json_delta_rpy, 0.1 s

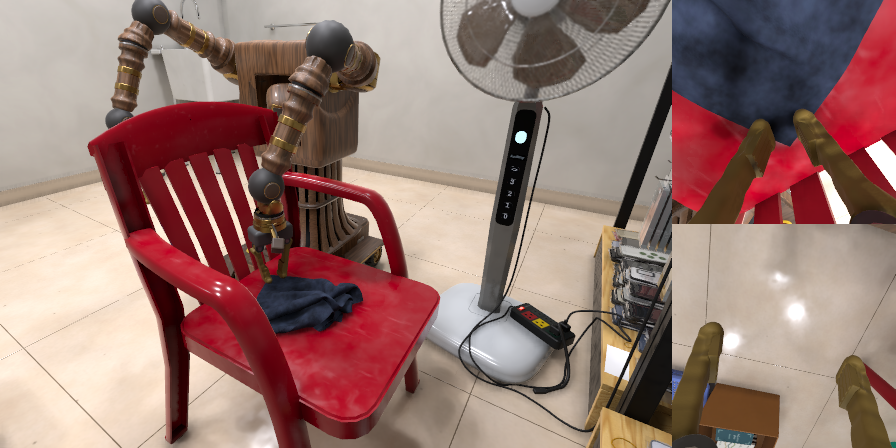R 475 -239 453, 0 0 -100, 0 100 0, 100. L 483 292 378, -1 0 -100, 93 -37 -1, 19. Camera 986 797 826, -75 -50 -42, -56 83 0

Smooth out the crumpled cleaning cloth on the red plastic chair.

{"left": {"position": {"x": 0.3, "y": 0.8, "z": 0.1}, "grip": 0.12}}
